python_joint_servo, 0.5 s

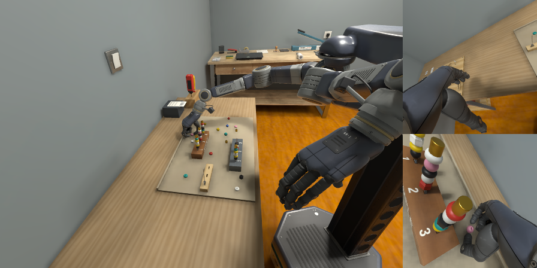R joints 54 76 -95 41 110 -45 -44, 632 -444 805, 0 0 -100, 95 33 0, 12, tips 18 28 106, 18 66 108, 6 43 74, -10 40 66, -21 39 59. L joints -49 97 60 116 -75 -99 -63, 442 229 1088, 0 0 -100, -100 0 0, 96, tips 15 12 123, 21 -106 124, 4 -106 125, -13 -107 122, -28 -104 102. Torso joints 539. Base. Camera 669 457 1402, -9 -83 -55, -98 15 -8
right.servo_j([0.935, 1.321, -1.667, 0.711, 1.926, -0.791, -0.765])
right.gripper.move(0.012)
right.move_thumb(0.018, 0.028, 0.106)
right.move_index(0.018, 0.066, 0.108)
right.move_middle(0.006, 0.043, 0.074)
right.move_ring(-0.010, 0.040, 0.066)
right.move_little(-0.021, 0.039, 0.059)
left.servo_j([-0.850, 1.685, 1.047, 2.027, -1.303, -1.730, -1.102])
left.gripper.move(0.096)
left.move_thumb(0.015, 0.012, 0.123)
left.move_index(0.021, -0.106, 0.124)
left.move_middle(0.004, -0.106, 0.125)
left.move_ring(-0.013, -0.107, 0.122)
left.move_little(-0.028, -0.104, 0.102)
torso.move(0.539)
base.move(0.000, 0.000, 0.000)

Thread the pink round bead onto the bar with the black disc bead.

right.servo_j([0.940, 1.320, -1.668, 0.717, 1.924, -0.790, -0.762])
right.gripper.move(0.005)
right.move_thumb(0.018, 0.032, 0.106)
right.move_index(0.018, 0.060, 0.108)
